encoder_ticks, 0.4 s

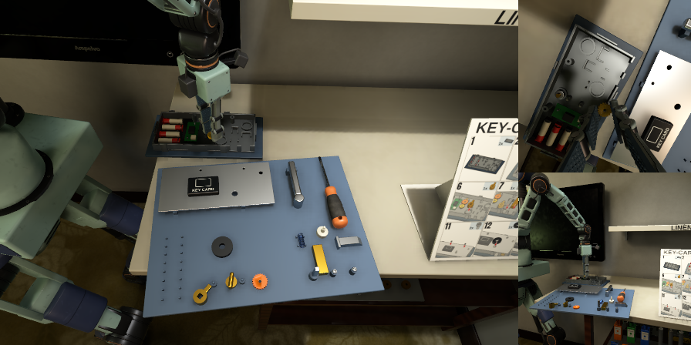R joints 6 34 58 123 -43 46 27, 326 260 84, 1 -1 -100, 79 -62 1, 22. Torso joints 309. Base. Camera 506 -229 613, -7 59 -81, 99 17 3
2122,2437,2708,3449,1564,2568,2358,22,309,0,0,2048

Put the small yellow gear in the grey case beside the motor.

2008,2454,2661,3447,1544,2536,2477,18,309,0,0,2048
